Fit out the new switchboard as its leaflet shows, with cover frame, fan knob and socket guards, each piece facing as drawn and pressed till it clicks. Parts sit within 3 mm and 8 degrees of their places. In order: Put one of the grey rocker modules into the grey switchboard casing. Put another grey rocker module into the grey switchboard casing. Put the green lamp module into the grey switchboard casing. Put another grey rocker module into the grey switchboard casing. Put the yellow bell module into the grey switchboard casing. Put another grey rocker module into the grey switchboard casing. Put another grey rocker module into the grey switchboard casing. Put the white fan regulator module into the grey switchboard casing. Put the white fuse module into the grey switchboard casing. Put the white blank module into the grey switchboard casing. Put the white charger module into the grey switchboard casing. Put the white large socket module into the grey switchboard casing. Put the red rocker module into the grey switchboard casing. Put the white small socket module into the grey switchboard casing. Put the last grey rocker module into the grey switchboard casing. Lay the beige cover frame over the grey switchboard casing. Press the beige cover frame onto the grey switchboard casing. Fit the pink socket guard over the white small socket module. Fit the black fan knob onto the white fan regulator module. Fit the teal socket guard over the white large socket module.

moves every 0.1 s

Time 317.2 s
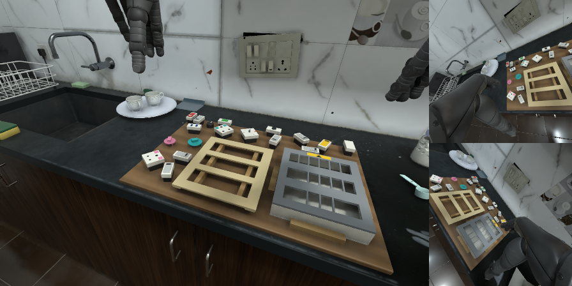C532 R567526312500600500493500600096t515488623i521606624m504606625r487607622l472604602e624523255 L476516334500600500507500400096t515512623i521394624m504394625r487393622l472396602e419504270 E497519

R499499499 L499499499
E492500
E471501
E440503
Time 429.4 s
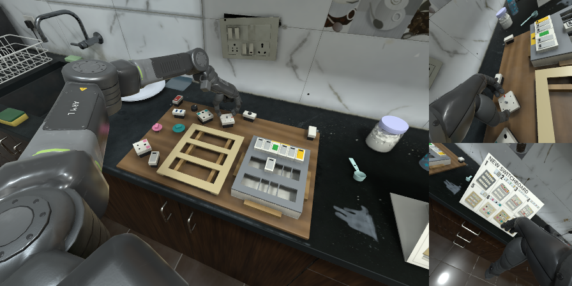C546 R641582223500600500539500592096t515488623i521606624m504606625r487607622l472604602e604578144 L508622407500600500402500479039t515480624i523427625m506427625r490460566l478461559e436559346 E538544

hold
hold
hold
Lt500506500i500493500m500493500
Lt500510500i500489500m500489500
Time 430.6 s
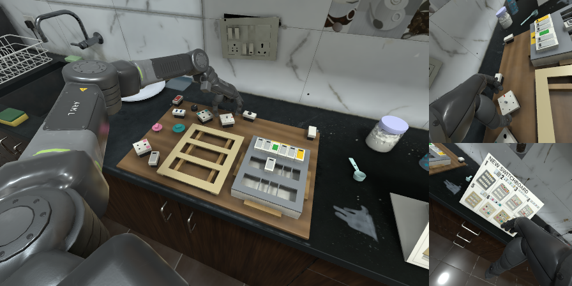C546 R641582223500600500539500592096t515488623i521606624m504606625r487607622l472604602e604578144 L508622407500600500402500479059t515490624i523416625m506416625r490460566l478461559e436559346 E538544

L501503499499499500500
L502506499
L501509499
L500510500
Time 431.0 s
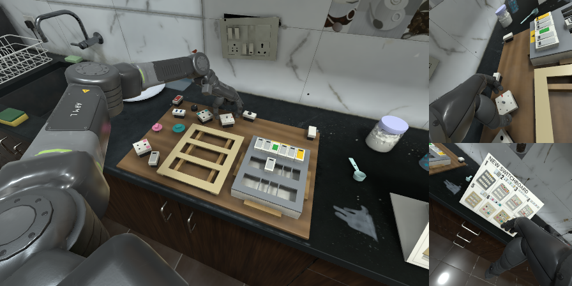C546 R641582223500600500539500592096t515488623i521606624m504606625r487607622l472604602e604578144 L508625407500600499403500478059t515490624i523416625m506416625r490460566l478461559e437560346 E538544

L500508500
L500505500
hold
L500500500
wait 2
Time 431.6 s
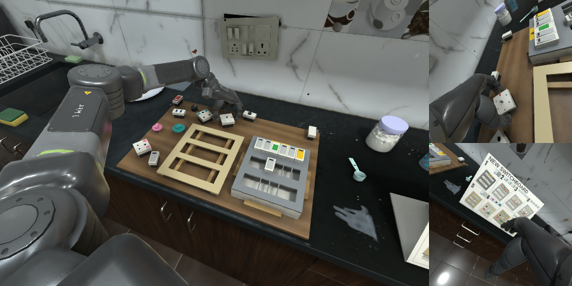C546 R641582223500600500539500592096t515488623i521606624m504606625r487607622l472604602e604578144 L508627407500600500403500478059t515490624i523416625m506416625r490460566l478461559e437562346 E538544

Lt500493500i500506500m500505500
hold
Li500506500m500505500
Lt500496500i500504500m500505500
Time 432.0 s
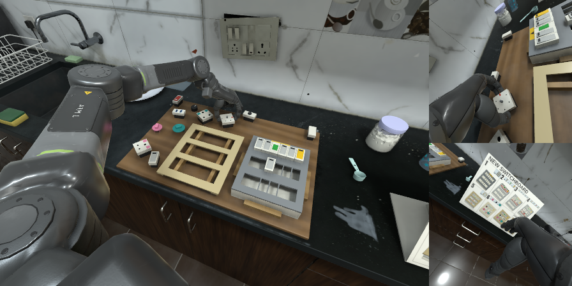C546 R641582223500600500539500592096t515488623i521606624m504606625r487607622l472604602e604578144 L508627407500600500403500478048t515484624i523422625m506421625r490460566l478461559e437562346 E538544

Lt500496500i500504500m500505500
Lt500501500i500500501m500505500
Lt500496500i500501501m500501500
Lt501486498i500505500m500504499r500499498l501500498
Lt501477495i499510498m500508497r500500497
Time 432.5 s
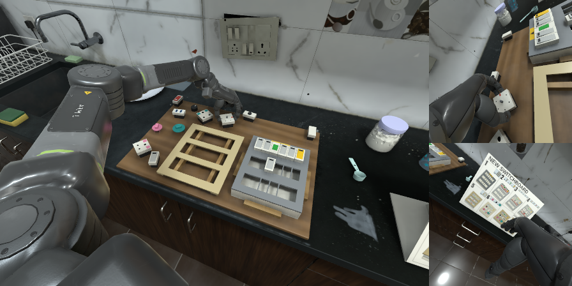C546 R641582223500600500539500592096t515488623i521606624m504606625r487607622l472604602e604578144 L508627407500600500403500478044t516482624i524423626m506423625r490460565l479461558e437562346 E538544

Lt501477495i499511498m500510497l501500497
L500496499t501477495i499513498m499513497r500500497
L501490498500499500500r500500497l501500498
L502480493500496500500r500500497l500500498
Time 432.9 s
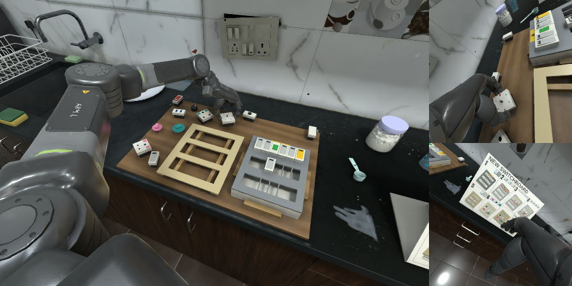C546 R641582223500600500539500592096t515488623i521606624m504606625r487607622l472604602e604578144 L508625406500600500403500477043t515482624i523424626m506424625r491460561l479460556e437561346 E538544

L505471484500492500500m500512497r500500497l500500498
L509465473500486500500
L513467462500481500500r500499497l500499498e477473492
L516474455500478500500e481475492
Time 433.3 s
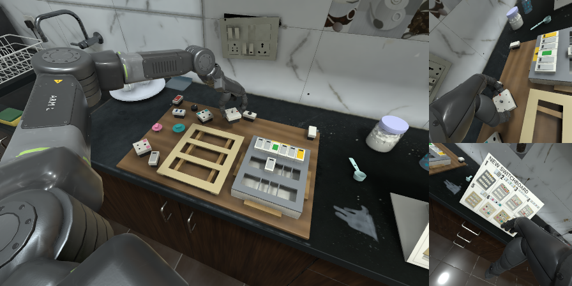C546 R641582223500600500539500592096t515488623i521606624m504606625r487607622l472604602e604578144 L513612394500600500410500457043t515482624i524424626m506424625r491460558l479460553e428552343 E538544

L517485453500477500500
L518493452499477500500r499499499l500499498e496493498
Re500502500 L518498450499475500500e504506502
L519499448500473500500e514507506
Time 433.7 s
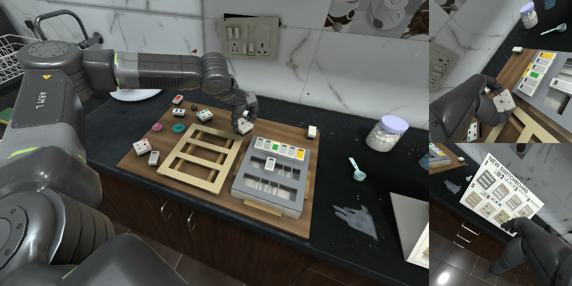C546 R641582223500600500539500592096t515488623i521606624m504606625r487607622l472604602e604578144 L520609374499600500429499429043t515482624i524424626m506424625r490459557l478459551e426549342 E538544

L520499447500472499500r500498499
L520499449500474499500
L517502457500478500500
L512507468500483500500
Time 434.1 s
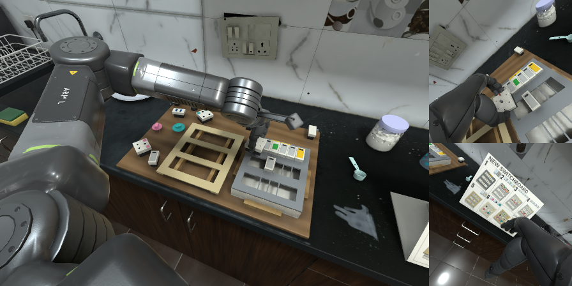C546 R640582223500600500539500592096t515488623i521606624m504606625r487607622l472604602e604578144 L528609355500600501457501410043t515482624i524424626m506424625r490457556l478459551e437549346 E538544

L507510480499489500500
L503509491
L500505498499499501500
hold
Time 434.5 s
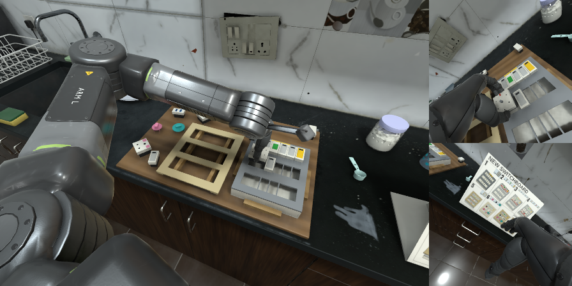C546 R640582223500600500539500592096t515488623i521606624m504606625r487607622l472604602e604578144 L529612351500600500463500407043t515482624i524424626m506424625r490457556l478459551e444550348 E538544

hold
L500500501500500500500t502476494
L499501500t503468491i498516496m499516495
L498502499t503467490i498517496
L498503500
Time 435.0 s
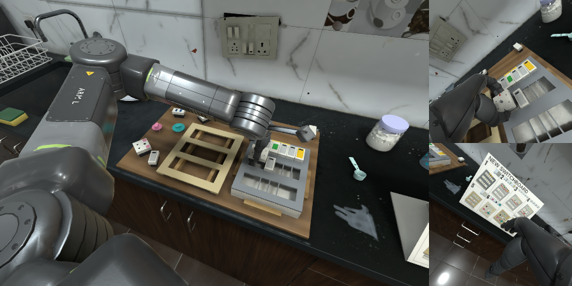C546 R640582223500600500539500592096t515488623i521606624m504606625r487607622l472604602e604578144 L529613351500600500463500407042t515482624i523425625m506425625r490457556l478459551e444550348 E538544

L499504501m500516495
L499505501
L500505500
L500505500
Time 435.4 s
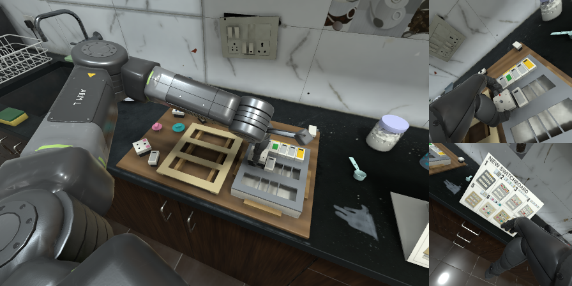C546 R640582223500600500539500592096t515488623i521606624m504606625r487607622l472604602e604578144 L529615351500600500463500407042t515481624i523425625m506424625r490457556l478459551e444551348 E538544

L500505501
L499506501
L499506501
L499505500
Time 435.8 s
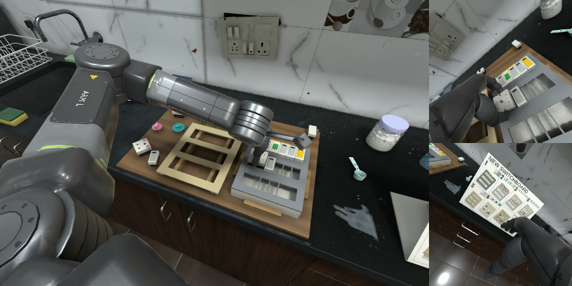C546 R640582223500600500539500592096t515488623i521606624m504606625r487607622l472604602e604578144 L529617351500600500463500407042t515481624i523425625m506424625r490457556l478459551e444553348 E538544

L499505501
L499505501e501500500
L499505501e502499500
L499505500
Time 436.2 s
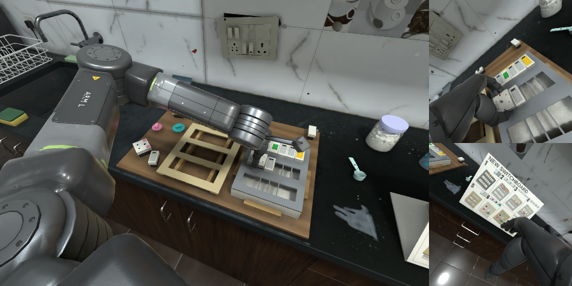C546 R641582223500600500539500592096t515488623i521606624m504606625r487607622l472604602e604578144 L529620351500600500463500407042t515481624i523425625m506424625r490457556l478459551e445553348 E538544

L499506500
L499506501
L499505501
L499507501
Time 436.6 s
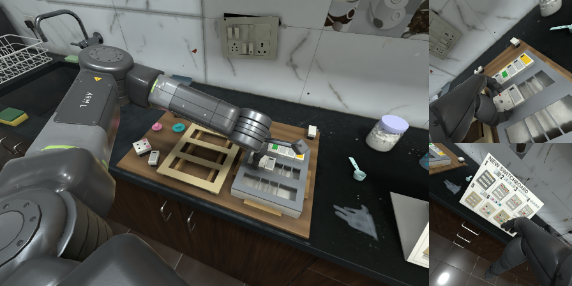C546 R641582223500600500539500592096t515488623i521606624m504606625r487607622l472604602e604578144 L529621351500600500463500407042t515481624i523425625m506425625r490457556l478459551e445554348 E538544

L499509501500499500500
L499511501
L499512501
L498515501
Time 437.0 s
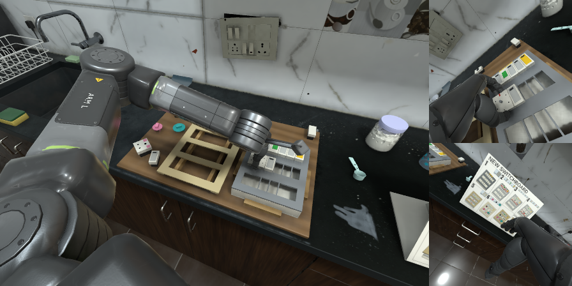C545 R641582223500600500539500592096t515488623i521606624m504606625r487607622l472604602e604578145 L530621352501600501464501407042t515482624i523425625m506425625r490457556l478459551e446554349 E538544

L498517501
L500501502500500500500
L499500502
L499501502500500500500
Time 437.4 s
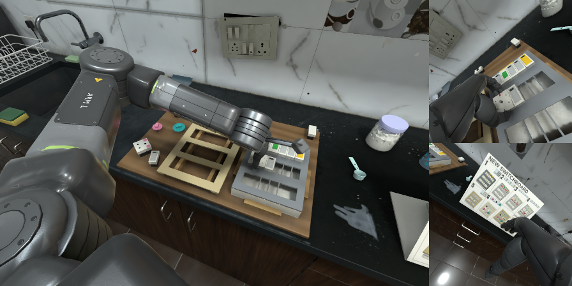C546 R641582223500600500539500592096t515488623i521606624m504606625r487607622l472604602e604578145 L530621351501600500464501407042t515482624i523425625m506425625r490457556l478459551e445554348 E538544

hold
L499502501
hold
L499502500t502476495i500511498m500511497
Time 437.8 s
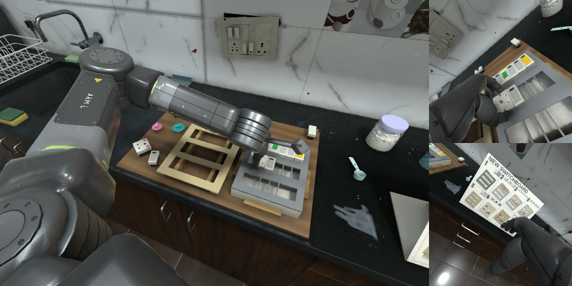C546 R640582223500600500539500592096t515488623i521606624m504606625r487607622l472604602e604578144 L529621351501600500464501407042t515482624i523425625m506425625r490457556l478459551e445555348 E538544

L498500500500500501500t500493499i500503499m500503499
Lt500501500i500499500m500499500
L499499501t500501500i499499500m500499500
Lt500502500i499499500m500499500
Lt500502500i500498500m500498500
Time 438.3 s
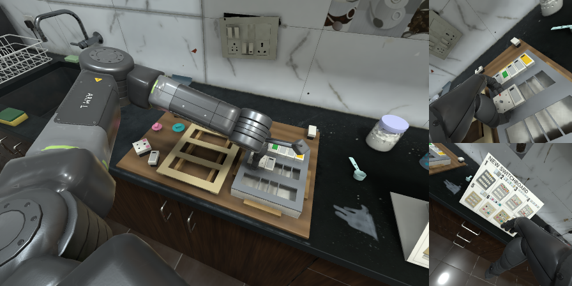C546 R640582223500600500539500592096t515488623i521606624m504606625r487607622l472604602e604578144 L529621351500600500464500407047t515485624i523423625m506423625r490457556l478459551e445554348 E538544

L499499501t500506500i500494500m500494500r500501502l500501501
L499495501t500505500r500502504l500501503
L499490500t500503500i501498500m500498500r500503505l500501503
L499488500t500500501i501500500r500501506l501501506
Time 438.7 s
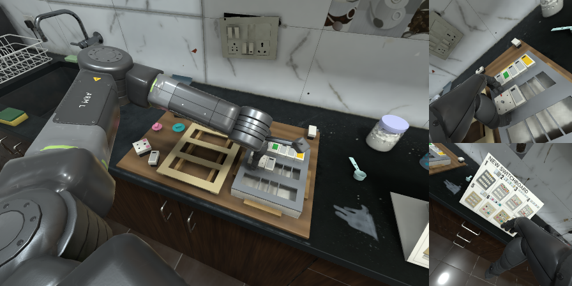C546 R640582223500600500539500592096t515488623i521606624m504606625r487607622l472604602e604578144 L529619351500600501464501407057t515489624i523418625m506418625r490459560l478460553e445554348 E538544

L498489500t500499500l500500504
L498493501r500500504l500500503
Ll500500502
Lr500500502
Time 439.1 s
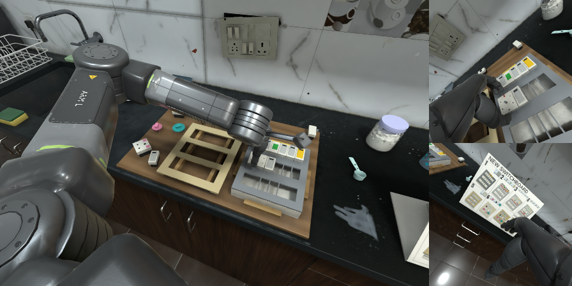C546 R640582223500600500539500592096t515488623i521606624m504606625r487607622l472604602e604578144 L529616351500600501464500407055t515488624i524418625m506419625r490460565l478460558e444552348 E538544

Lr500500501
hold
Ll501501501
Lt500496500i500503500m500503500
Lt500495500i500505500m500505500
Lt500495500i500505500
Lt500496500i500505500m500505500
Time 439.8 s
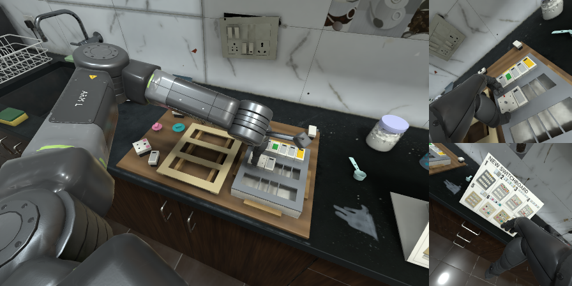C546 R640582223500600500539500592096t515488623i521606624m504606625r487607622l472604602e604578144 L529616351500600501464500407047t515484624i524422625m506423625r490460566l479461560e444552348 E538544

Lt500496500i500505500m500505500
Li500505500m500505500
Lt500496500i500505500m500505500
Lt500496500i500505500m500505500
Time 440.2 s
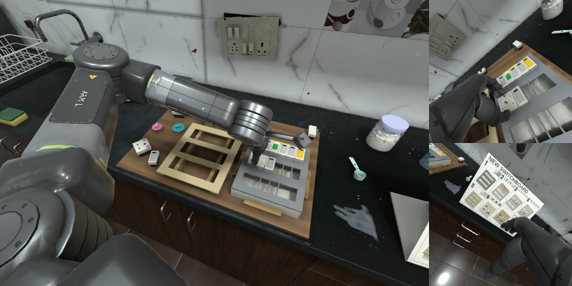C546 R640582223500600500539500592096t515488623i521606624m504606625r487607622l472604602e604578144 L529616351500600501464500407037t515480624i524428625m506429625r490460566l479461560e444552348 E538544

Lt500496500i500505500m500505500
Lt500496500i500505500m500505500
Lt500496500i500505500m500505500
Lt500496500i500505500m500505500
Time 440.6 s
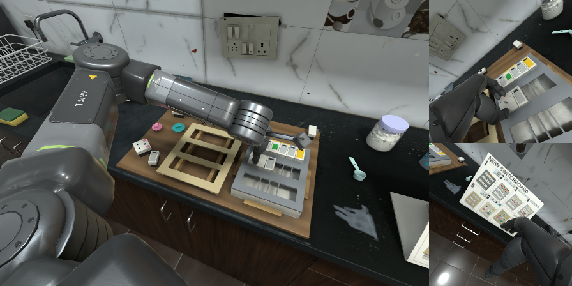C546 R640582223500600500539500592096t515488623i521606624m504606625r487607622l472604602e604578144 L529616351500600500464500407026t515475624i524435625m506435625r490460566l479461560e444552348 E538544

Lt500496500i500505500m500505500
Lt500496500i500505500m500505500
Lt500496500i500505500m500505500
Lt500496500i500505500m500505500
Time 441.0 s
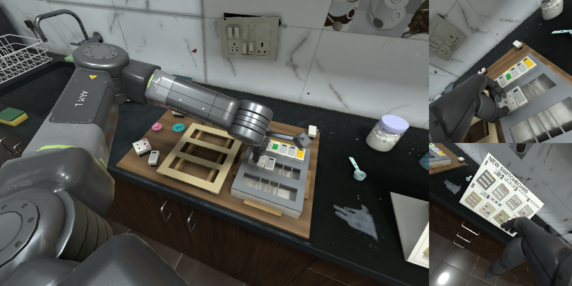C546 R640582223500600500539500592096t515488623i521606624m504606625r487607622l472604602e604578144 L529616351500600501464500407015t515471624i524441625m506441625r490460566l479461560e444552348 E538544

Lt500496500i500505500m500505500
Lt499495500i500505500m500505500
Lt499495500i500506500m500505500
Lt500495500
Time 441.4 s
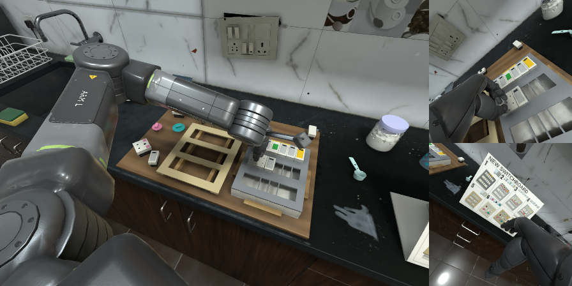C546 R640582223500600500539500592096t515488623i521606624m504606625r487607622l472604602e604578144 L529616351500600501464500407004t515465624i524447626m506447625r490460566l479461560e444552348 E538544

Lt500495500
Lt500495500m500501500
Lt500495500
L500502501t500498499i499501499m500501499
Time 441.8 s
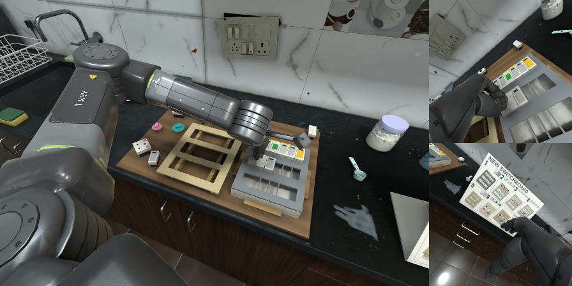C546 R640582223500600500539500592096t515488623i521606624m504606625r487607622l472604602e604578144 L529616351500600501464500407000t515460625i524450626m506449626r490460566l479461560e444552348 E538544

L500505501499500499500t501494498i499503499m500503499r500500499l500499499
L500506501t501493497i499504498m500504498r500500497l500500497
L500506501i499505499m499505499
L500508501r500500497l500500497
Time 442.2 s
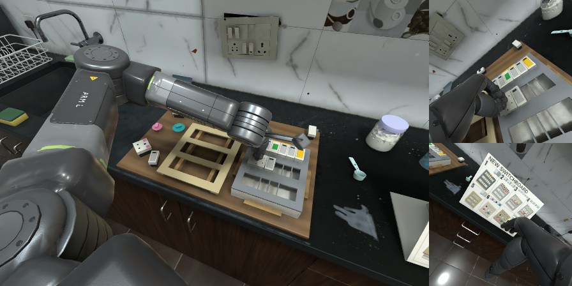C546 R641582223500600500539500592096t515488623i521606624m504606625r487607622l472604602e604578144 L529617351501600500464500407000t515459624i523452625m506451625r490460564l479461557e444553348 E538544

L499509501r500500497
L499510502l500499498
L499511503500500500500t501493498r500499498
L499514503t502492498i500502499m500502498r500499498l500499498
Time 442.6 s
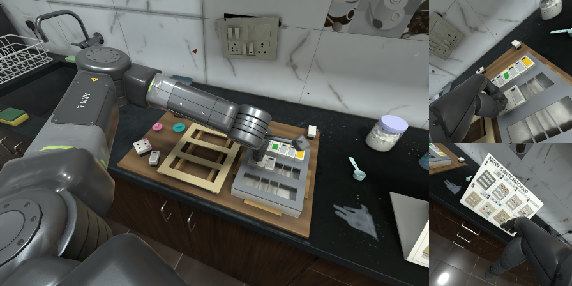C545 R641582223500600500539500592096t515488623i521606624m504606625r487607622l472604602e604578145 L529618351501600500463501407000t514459623i523455624m505453625r490460561l479460555e444554349 E538544

L500500503t502491497
Lt502490497i499503499m500503498r500499498l500499498
Lr499499498l500499498
Lt501494498i499501500m500502499
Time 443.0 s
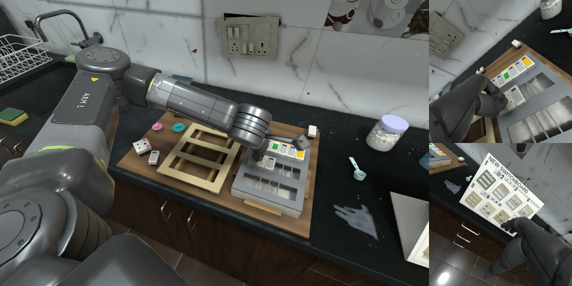C546 R641582223500600500539500592096t515488623i521606624m504606625r487607622l472604602e604578144 L529618351501600500463500407000t515459624i523455624m506453624r490458558l478459553e444554348 E538544

hold
Lt501492498m500502499l501500501
L499501503t501493498
L499495505t501499500i501494502m501495501r500500502
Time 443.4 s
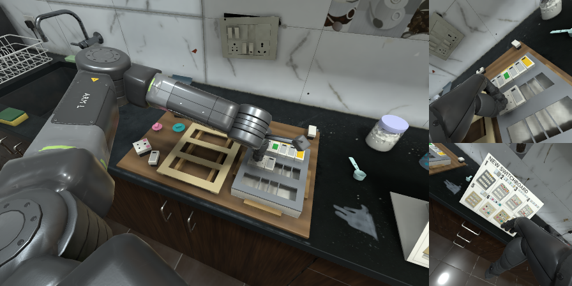C546 R640582223500600500539500592096t515488623i521606624m504606625r487607622l472604602e604578145 L529618351501600500464501407000t514459624i522455624m506453624r490458558l479459553e444554348 E538544

L499489508t501511501i503483503m501483502r501503503l500500502
L500486516500501500500t500519500i502476502m501477501r500501506l501503504
L501488525t500518500i501479500m500480500l500501503
L501493539500502500500i499486499r500500504
